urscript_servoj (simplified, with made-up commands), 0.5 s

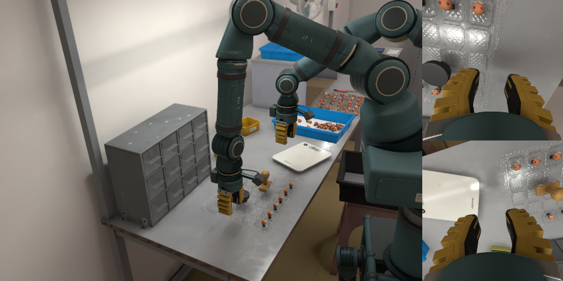R joints -66 85 14 66 -27 51 20, 216 426 154, 1 1 -100, -94 33 0, 38. L joints 113 36 3 119 42 8 -77, -86 542 75, 0 0 -100, -96 27 0, 38. Torso joints 71. Camera -941 292 741, 84 29 -45, 30 -95 -7
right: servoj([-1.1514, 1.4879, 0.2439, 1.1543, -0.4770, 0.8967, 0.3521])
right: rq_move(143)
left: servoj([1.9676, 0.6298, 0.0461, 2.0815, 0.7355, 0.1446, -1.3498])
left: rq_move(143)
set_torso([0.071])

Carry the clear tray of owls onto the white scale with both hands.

right: servoj([-1.0364, 1.5660, 0.4875, 1.1123, -0.7882, 0.9902, 0.4577])
right: rq_move(147)
left: servoj([1.9809, 0.6462, 0.0645, 2.0769, 0.7383, 0.1276, -1.3580])
left: rq_move(147)
